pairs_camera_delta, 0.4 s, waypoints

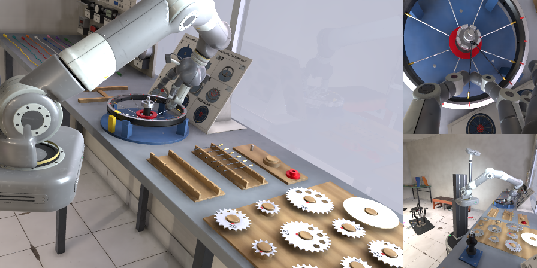R -106 -107 1440, -54 74 39, -14 -54 83, 0, tips 0 -12 176, 30 105 171, 0 9 178, -30 110 169. Base. Camera 552, 15 -91 -38

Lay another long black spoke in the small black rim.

position x=+2 y=+6 z=+3 rotation rx=+1.9 ry=+3.1 rz=-6.4 thumb thumb_x=+0 thumb_y=+3 thumb_z=-2 index index_x=+0 index_y=+0 index_z=+0 middle middle_x=+0 middle_y=-7 middle_z=-3 ring ring_x=+0 ring_y=+4 ring_z=-3 | base forward=+0 left=+0 turn_left=+0.0
